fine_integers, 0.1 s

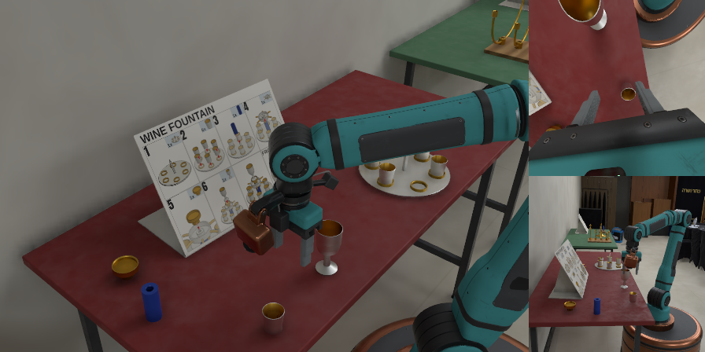R 401 98 154, 0 -1 -100, -87 50 0, 64. Camera 214 928 899, 23 -80 -56, -96 -27 -1
40096,9835,15399,15682,-27120,127,6363

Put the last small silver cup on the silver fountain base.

41723,15583,12828,15710,-27175,-50,6363
